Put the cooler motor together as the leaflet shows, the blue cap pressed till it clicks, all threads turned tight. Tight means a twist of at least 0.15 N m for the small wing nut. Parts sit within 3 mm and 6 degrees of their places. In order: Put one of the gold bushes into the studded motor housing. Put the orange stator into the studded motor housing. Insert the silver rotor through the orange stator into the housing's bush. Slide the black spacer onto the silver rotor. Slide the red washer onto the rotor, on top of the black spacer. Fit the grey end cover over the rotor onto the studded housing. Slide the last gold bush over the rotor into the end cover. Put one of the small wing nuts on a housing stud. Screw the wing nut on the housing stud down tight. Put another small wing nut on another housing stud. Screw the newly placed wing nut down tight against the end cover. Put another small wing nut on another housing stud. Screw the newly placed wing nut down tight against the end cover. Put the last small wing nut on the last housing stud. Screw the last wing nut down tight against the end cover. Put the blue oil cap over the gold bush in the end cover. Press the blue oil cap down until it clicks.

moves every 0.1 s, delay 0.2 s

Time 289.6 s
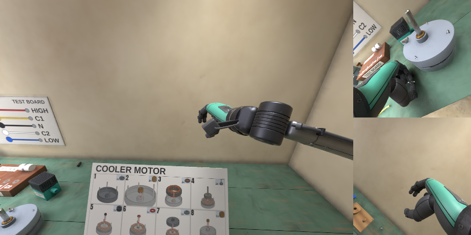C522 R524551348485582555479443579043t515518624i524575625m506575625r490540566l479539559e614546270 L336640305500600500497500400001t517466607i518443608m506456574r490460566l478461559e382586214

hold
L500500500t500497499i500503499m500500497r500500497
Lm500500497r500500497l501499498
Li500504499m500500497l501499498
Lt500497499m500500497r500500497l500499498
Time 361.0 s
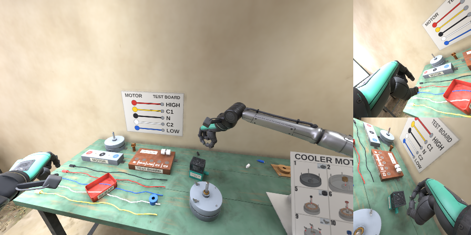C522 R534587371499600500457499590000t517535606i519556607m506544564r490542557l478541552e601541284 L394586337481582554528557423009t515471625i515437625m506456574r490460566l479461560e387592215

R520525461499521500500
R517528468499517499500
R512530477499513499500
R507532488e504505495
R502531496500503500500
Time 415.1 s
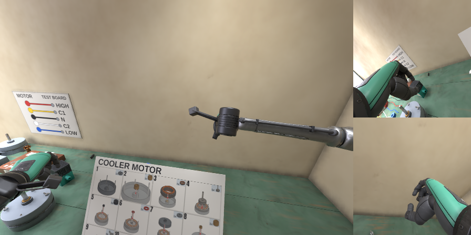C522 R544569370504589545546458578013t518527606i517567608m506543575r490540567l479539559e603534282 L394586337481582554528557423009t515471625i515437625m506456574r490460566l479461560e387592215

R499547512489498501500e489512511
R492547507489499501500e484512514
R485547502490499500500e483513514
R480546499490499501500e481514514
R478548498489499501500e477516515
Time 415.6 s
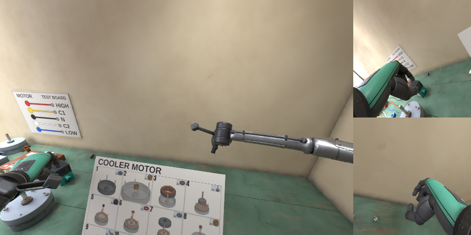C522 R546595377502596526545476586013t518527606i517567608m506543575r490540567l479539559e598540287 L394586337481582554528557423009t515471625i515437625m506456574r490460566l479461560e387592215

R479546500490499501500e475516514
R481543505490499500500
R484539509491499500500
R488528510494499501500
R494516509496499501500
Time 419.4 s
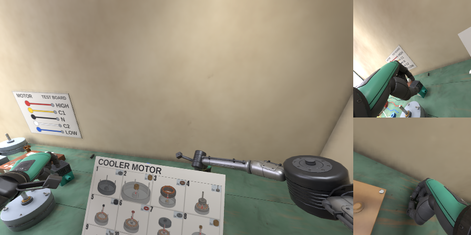C522 R532641380501600500545500589001t517534606i519556607m506543573r490540565l479539558e573559298 L394586337481582554528557423009t515471625i515437625m506456574r490460566l479461560e387592215

Rt500503499m500500497r500500497l501501498
Rm500500497r500500497l500501498
hold
R500499500i501496499m500500497r500501498l500501498
R500497500
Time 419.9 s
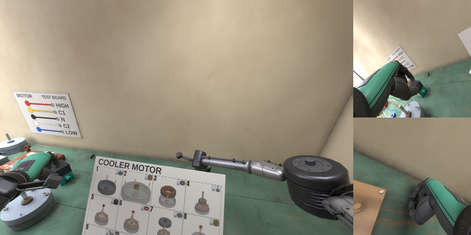C522 R532641380500600500545500589000t518535606i519556607m507543568r490540560l479540554e573559298 L394586337481582554528557423009t515471625i515437625m506456574r490460566l479461560e387592215

R500493500
R500488500t500504499m500501499r500501499
R500481500
R501474499
R500466498500501500500
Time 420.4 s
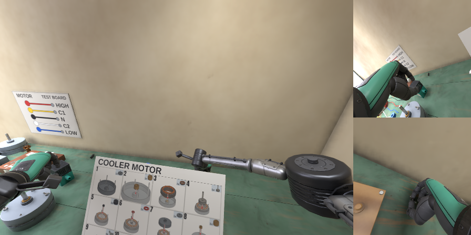C522 R532639380500600500545500589000t518535606i519556608m507544565r490541558l479541552e574558298 L394586337481582554528557423009t515471625i515437625m506456574r490460566l479461560e387592215

R500459496e510478499
R500453495500502500500e510475498
R501449493499503500500e510476497
R500448493499504500500e508478497
R501448493500504500500e505478498
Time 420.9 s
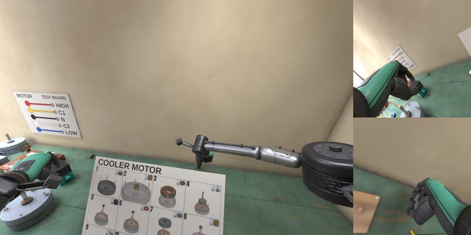C522 R532620379501600501547499588000t517535606i519556608m507544564r490541558l479541552e579549298 L394586337481582554528557423009t515471625i515437625m506456574r490460566l479461560e387592215

R500448493500503500500e506479496
R501447493499503500500e504479496
R501448492499503500500e501479497
R500447493499503500500e499479497
R500448493500504500500e497478498
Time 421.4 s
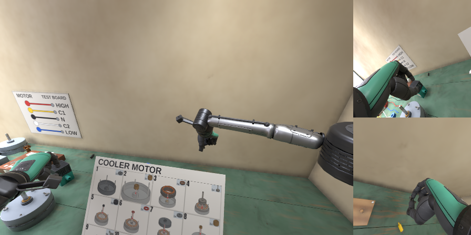C522 R532591375500600501552499585000t517535606i519556608m507544564r490541558l479541552e583537296 L394586337481582554528557423009t515471625i515437625m506456574r490460566l479461560e387592215

R500449493500504500500e494479498
R500450493500503500500e494479497
R501456493499503500500
R501467495
R500478498500501500500
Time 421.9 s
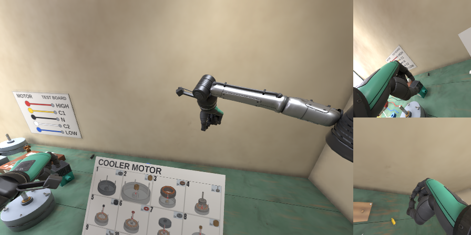C522 R532563372500600501558499582000t517535606i519556608m507544564r490541558l479541552e582525294 L394586337481582554528557423009t515471625i515437625m506456574r490460566l479461560e387592215

R500490499
hold
hold
Rt501503499i500496497r499501499
hold
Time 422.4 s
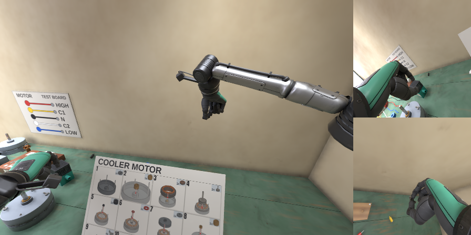C522 R533553370500600500560500580000t517535606i519556608m507544564r490541558l479541552e580521293 L394586337481582554528557423009t515471625i515437625m506456574r490460566l479461560e387592215

hold
B500501500
B500503500
B499506499
R499499500 B499509498
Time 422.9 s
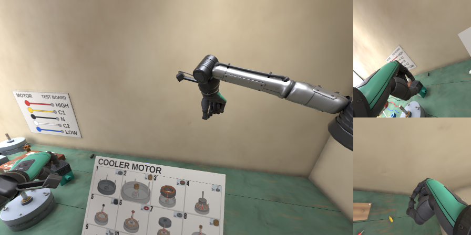C522 R533553370500600500560500580000t518535606i519556608m507544564r490542557l479541552e580521293 L394586337481582554528557423009t515471625i515437625m506456574r490460566l479461560e387592215

B499513498
B499516498
B498519497
B498522497
B498525496
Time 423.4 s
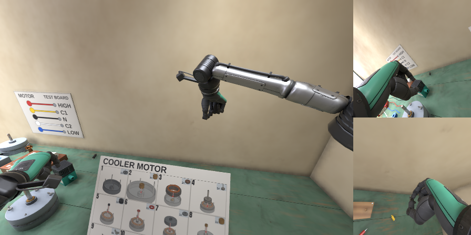C522 R533553370500600500560500580000t518535606i519556608m507544564r490542557l479541552e580521293 L394586337481582554528557423009t515471625i515437625m506456574r490460566l479461560e387592215

B498527496
B498530495
B497533495
B497536494
B497539494
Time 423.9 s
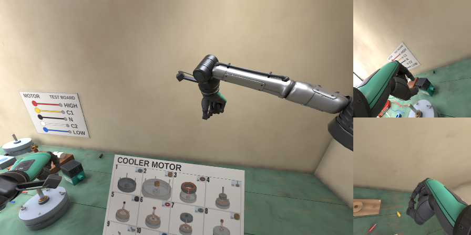C522 R533553370500600500560500580000t518535606i519556608m507544564r490542557l479541552e580521293 L394586337481582554528557423009t515471625i515437625m506456574r490460566l479461560e387592215

B497541494
B496543494
B496545493
B496548493
B496550493
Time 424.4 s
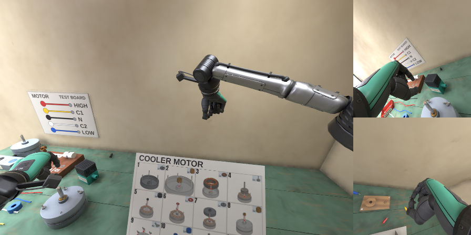C522 R533553370500600500560500580000t518535606i519556608m507544564r490542557l479541552e580521293 L394586337481582554528557423009t515471625i515437625m506456574r490460566l479461560e387592215

B496551492
B496553492
B496554492
B496556492
B495557491
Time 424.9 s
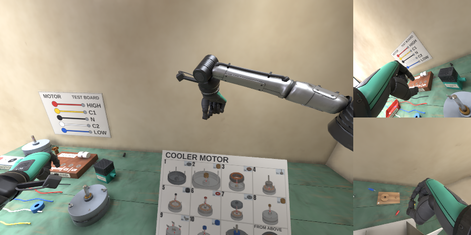C522 R533553370500600500560500580000t518535606i519556608m507544564r490542557l479541552e580521293 L394586337481582554528557423009t515471625i515437625m506456574r490460566l479461560e387592215

B495558491
B495559491
B496560491
B495560491
B495560491
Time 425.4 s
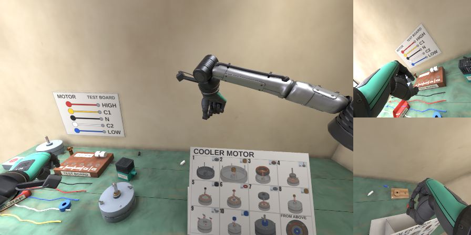C522 R533553370500600500560500580000t518535606i519556608m507544564r490542557l479541552e580521293 L394586337481582554528557423009t515471625i515437625m506456574r490460566l479461560e387592215

B495560491
B496561491
B495561491
B495560491
B495559491
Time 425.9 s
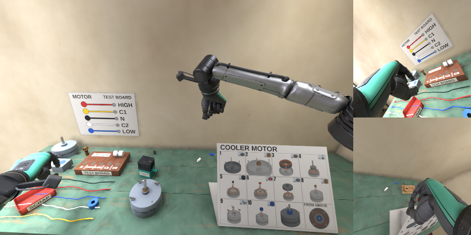C522 R533553370500600500560500580000t518535606i519556608m507544564r490542557l479541552e580521293 L394586337481582554528557423009t515471625i515437625m506456574r490460566l479461560e387592215

B496559491
B496558491
B495557491
B495556491
B496555492
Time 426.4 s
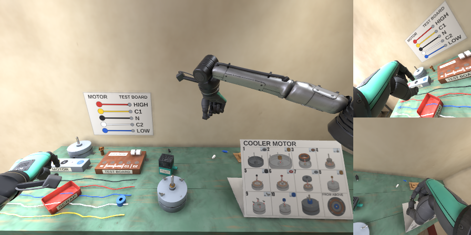C522 R533553370500600500560500580000t518535606i519556608m507544564r490542557l479541552e580521293 L394586337481582554528557423009t515471625i515437625m506456574r490460566l479461560e387592215

B496554492
B496552492
B496550492
B496548493
B496546493
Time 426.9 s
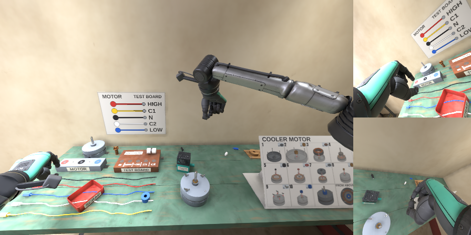C522 R533553370500600500560500580000t518535606i519556608m507544564r490542557l479541552e580521293 L394586337481582554528557423009t515471625i515437625m506456574r490460566l479461560e387592215

B496543493
B497541494
B497539494
B497537495
B497534495
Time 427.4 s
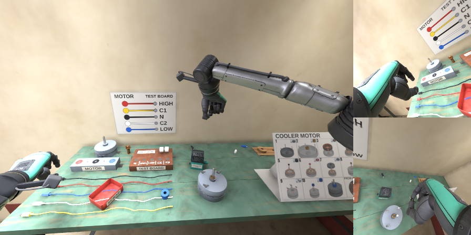C522 R533553370500600500560500580000t518535606i519556608m507544564r490542557l479541552e581521293 L394586337481582554528557423009t515471625i515437625m506456574r490460566l479461560e387592215

B497531495
B498528495
B498525496
B498522497
B498520497
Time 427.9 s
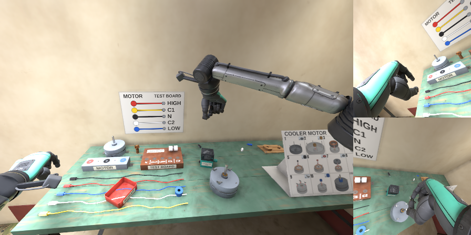C522 R533553370500600500560500580000t518535606i519556608m507544564r490542557l479541552e581521293 L394586337481582554528557423009t515471625i515437625m506456574r490460566l479461560e387592215

B499517498
B499513498
B499510499
B499507499
hold
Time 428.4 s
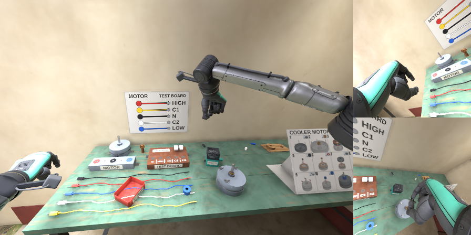C522 R533553370500600500560499580000t518535606i519556608m507544564r490542557l479541552e581521293 L394586337481582554528557423009t515471625i515437625m506456574r490460566l479461560e388592215

hold
hold
hold
hold
hold
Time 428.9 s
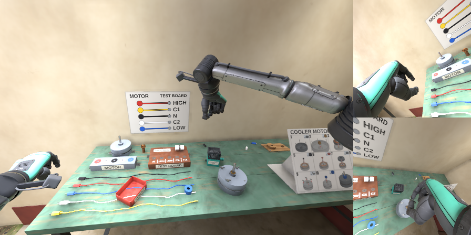C522 R533553370500600500560500580000t518535606i519556608m507544564r490542557l479541552e580521293 L394586337481582554528557423009t515471625i515437625m506456574r490460566l479461560e387592215

R505505498
R512512496500501500500
R523522493500503500500
R531530491500504500500
R536536489500504500500
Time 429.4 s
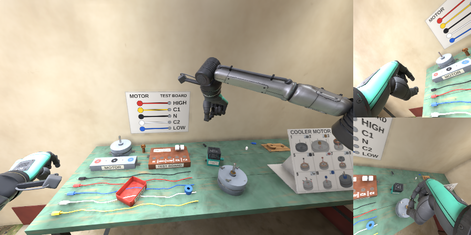C522 R535555369500600500560500580000t518535606i519556608m507544564r490542557l479541552e583523292 L394586337481582554528557423009t515471625i515437625m506456574r490460566l479461560e387592215

R538537489500504500500
R538538488499504500500e530515481
R538538488499504500500e527513481
R538538488500504500500
R538538488500504500500
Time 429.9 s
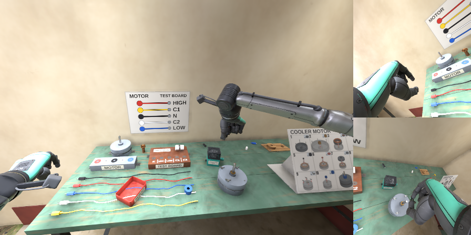C522 R554574363500600500566500575000t518535606i519556608m507544564r490542557l479541552e599531285 L394586337481582554528557423009t515471625i515437625m506456574r490460566l479461560e387592215

R538539489500504500500
R537538489500504500500
R530538491500504500500
R523537493500503500500
R513536496e504507495
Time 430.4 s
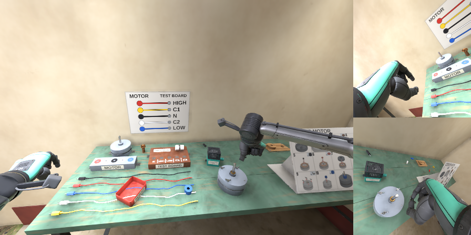C522 R574595357500600500571500570000t518535606i519556608m507544564r490542557l479541552e612540273 L394586337481582554528557423009t515471625i515437625m506456574r490460566l479461560e387592215

R505534498
R501525500
R500516500
R500507500
hold
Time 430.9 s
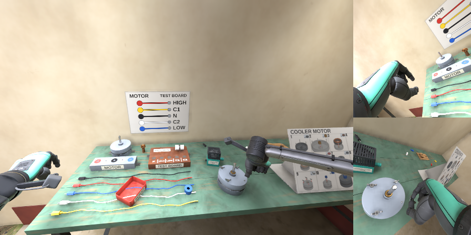C522 R581613355500600500573500568000t518535606i519556608m507544564r490542557l479541552e614545271 L394586337481582554528557423009t515471625i515437625m506456574r490460566l479461560e387592215

R500499500
hold
R499500501
R498506502
R497511503500501501500
R497514503500501502500
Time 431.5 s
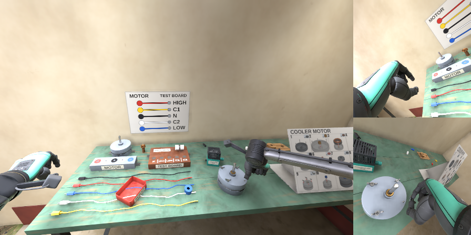C522 R580615355500600500573500568000t518535606i519556608m507544564r490542557l479541552e613545271 L394586337481582554528557423009t515471625i515437625m506456574r490460566l479461560e387592215

R498514503500500502500
R499510501
R499506500
R500504500t499503499i501495497
R500503500
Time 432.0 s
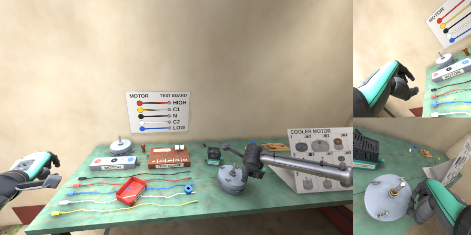C522 R579622356497600500573502568000t518535606i519556608m507544564r490542557l479541552e612548273 L394586337481582554528557423009t515471625i515437625m506456574r490460566l479461560e387592215

hold
hold
hold
R500501500
hold
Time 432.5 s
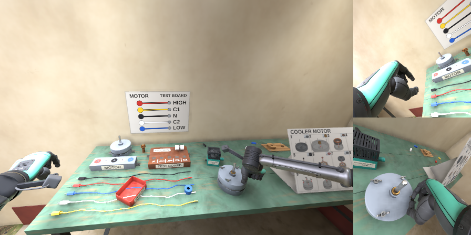C522 R579623356497600500573502568001t517535607i519556608m507544564r490542557l479541552e612548274 L394586337481582554528557423009t515471625i515437625m506456574r490460566l479461560e387592215

hold
hold
R500501500
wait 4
R499500499
hold
R499500500
R499500501
R500499501
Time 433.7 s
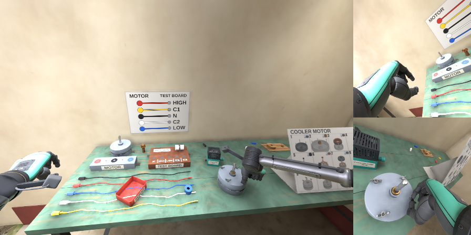C522 R579624356497600500573502568001t517534607i519556607m507544564r490542557l479541552e612548274 L394586337481582554528557423009t515471625i515437625m506456574r490460566l479461560e387592215

R501499501
hold
hold
R499499499
R498499498
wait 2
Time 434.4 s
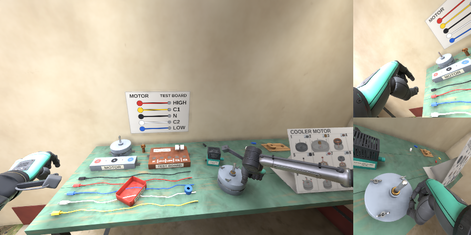C522 R579624356497600500573502568001t517534607i519556608m507544564r490542557l479541552e612548274 L394586337481582554528557423009t515471625i515437625m506456574r490460566l479461560e387592215

Rt502503499
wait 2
R500501498
R501502498
R499502499
R498502499
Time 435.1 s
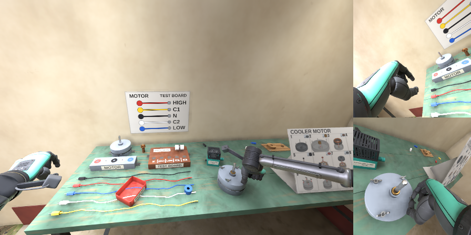C522 R579624356497600500573502568000t518535607i519556608m507544564r490542557l479541552e612548273 L394586337481582554528557423009t515471625i515437625m506456574r490460566l479461560e387592215

R498502500
R499502501
R500501500
R500501499
hold
R499501500
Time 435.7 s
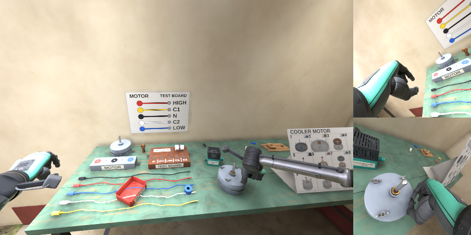C522 R579624356497600500573502568001t518534607i519556607m507544564r490542557l479541552e612548274 L394586337481582554528557423009t515471625i515437625m506456574r490460566l479461560e387592215

R499500501
R500499501
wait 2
R499499499
R498500498
hold
R498500499
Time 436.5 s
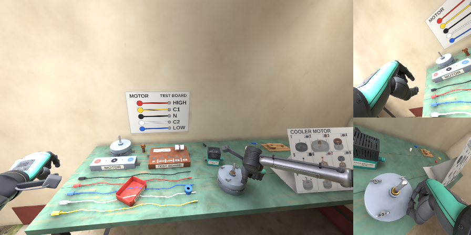C522 R579624356497600500573502568001t518535607i519556608m507544564r490542557l479541552e612548273 L394586337481582554528557423009t515471625i515437625m506456574r490460566l479461560e387592215

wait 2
R500501499
R501502498e500497500
R499502498
R498502499
R497502500
R498502502
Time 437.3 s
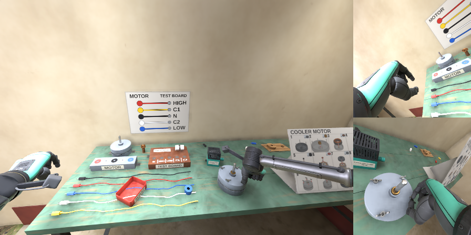C522 R579624356497600500573502568000t518535607i519556607m507544564r490542557l479541552e612548274 L394586337481582554528557423009t515471625i515437625m506456574r490460566l479461560e387592215

R499502502
R501501501
R502501500
R502501499
R500501498
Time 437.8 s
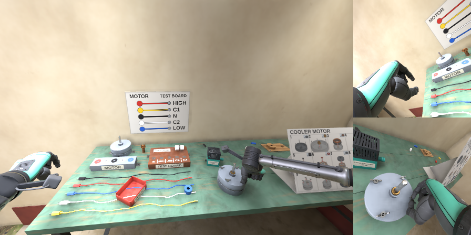C522 R579624357497600500573502568001t518534607i519556607m507544564r490542557l479541552e611548274 L394586337481582554528557423009t515471625i515437625m506456574r490460566l479461560e387592216

R499501497
R497501498
R497502499
R497502501
R498501502
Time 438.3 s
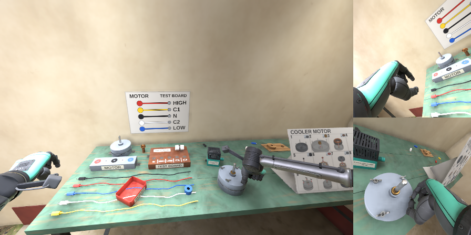C522 R579624356498600500573502568001t518535607i519556607m507544564r490542557l479541552e612548273 L394586337481582554528557423009t515471625i515437625m506456574r490460566l479461560e387592215

R499501502
R501501502
R501500501
R501499500
hold
